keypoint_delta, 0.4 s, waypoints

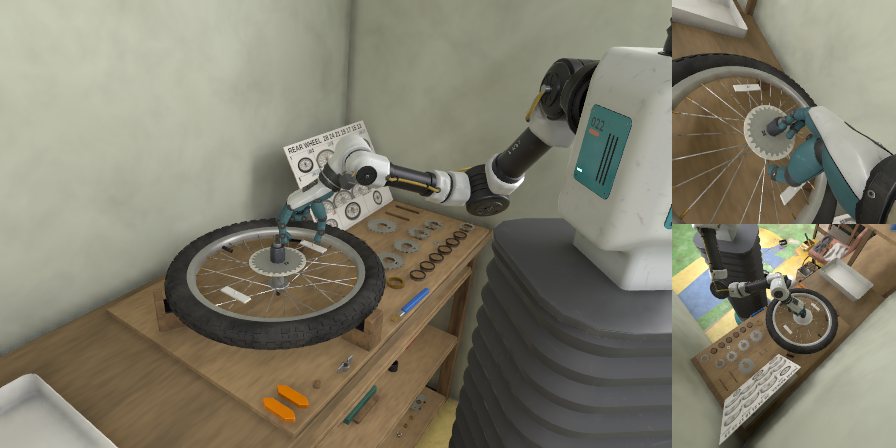R -54 520 962, -1 100 -3, -100 -1 -4, 56, tips 15 14 124, 28 89 125, 6 80 125, -10 40 66, -21 39 60. Base. Camera 1477, 2 45 89, 100 -4 0

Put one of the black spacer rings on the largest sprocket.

R563516525498498484513501529i496491500m500500500r500500500l500500500 B500500499
